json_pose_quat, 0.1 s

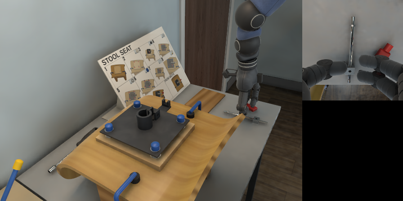R 56 -783 49, -13 2 -99, -76 -65 9, 18, tips 0 -21 158, 15 19 160, -15 19 160. Base. Camera 601 -107 625, -21 -81 -54, -95 29 -7
{"arm": {"position": [0.056, -0.783, 0.049], "rotation": [0.019, 0.906, -0.418, -0.065], "gripper": 0.018, "thumb": [0.000, -0.021, 0.158], "index": [0.015, 0.019, 0.160], "middle": [-0.015, 0.019, 0.160]}, "base": [0.000, 0.000, 0.000]}

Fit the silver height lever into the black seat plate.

{"arm": {"position": [0.055, -0.782, 0.042], "rotation": [0.024, 0.906, -0.419, -0.050], "gripper": 0.017, "thumb": [0.000, -0.021, 0.159], "index": [0.015, 0.019, 0.161]}}
